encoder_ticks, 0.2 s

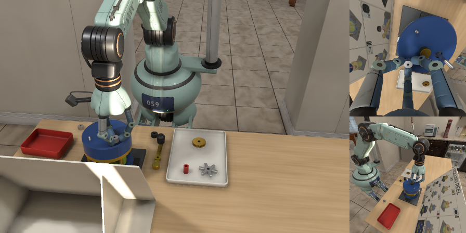R joints -4 33 61 -1 76 -165, 591 44 147, 0 -1 -100, -98 18 0, 17, tips 0 -16 146, 15 8 147, -14 8 147. Torso joints 158. Base. Camera 1197 334 661, -80 -18 -57, -22 98 0
1997,2418,2739,2033,2907,170,17,0,-16,146,15,8,147,-14,8,147,158,0,0,2048

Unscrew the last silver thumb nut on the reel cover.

1997,2416,2737,2034,2913,340,20,0,-19,146,17,10,147,-17,9,147,158,0,0,2048
